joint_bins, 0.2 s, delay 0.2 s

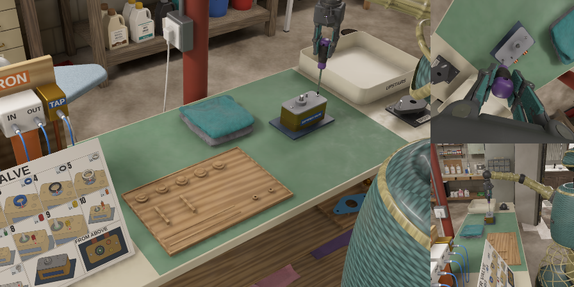R joints 117 62 79 97 101 102 -82, 724 -437 260, 1 -5 -100, 90 44 -1, 31. Torso joints 521. Base. Camera -243 816 1043, 61 -52 -60, -63 -77 3

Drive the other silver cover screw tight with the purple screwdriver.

129 127 125 126 131 128 204 50 129 128 128 128
